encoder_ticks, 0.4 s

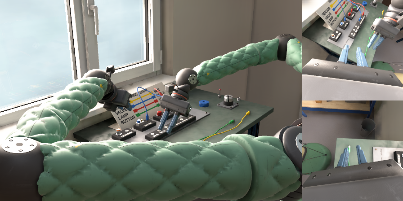R joints 100 29 -100 113 -67 44 -42, 629 153 133, -13 63 -76, 90 39 17, 24. L joints 126 73 -121 121 -60 41 -26, 694 282 234, 36 -68 -64, -89 -47 0, 24. Torso joints 468. Camera -236 844 666, 76 -55 -35, -59 -80 -2
3187,2373,906,3338,1280,2545,1573,24,3479,2878,677,3429,1364,2513,1750,24,468

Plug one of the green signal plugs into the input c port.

3130,2372,875,3356,1262,2423,1691,24,3479,2879,677,3429,1364,2513,1750,24,468
